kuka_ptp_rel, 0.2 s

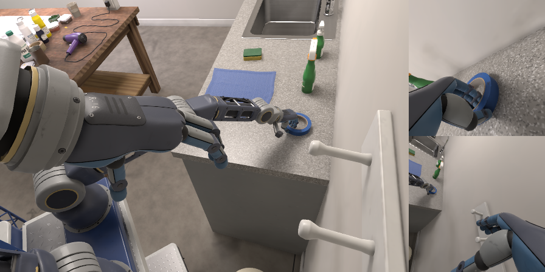R joints -10 -18 -26 79 3 82 -17, 480 -246 673, 0 0 -100, 100 0 0, 81, tips 13 -10 103, 18 89 104, 3 90 105, -11 90 102. L joints 3 81 1 43 0 10 -1, 978 147 22, 14 0 -99, -99 -2 -14, 10, tips 15 -26 104, 18 -49 105, 5 -47 105, -10 -52 101. Torso joints 698. Camera 485 -415 894, 16 63 -76, 88 -43 -18

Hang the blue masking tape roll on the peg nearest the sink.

L: PTP_REL {A1 0.77, A2 -4.20, A3 1.41, A4 5.32, A5 -0.25, A6 -2.46, A7 -1.05}
L: GRIP(0.3)
L: SET_thumb({thumb_x -0.2, thumb_y 2.3, thumb_z 1.9})
L: SET_ring({ring_x -0.4, ring_y -1.3, ring_z 1.2})
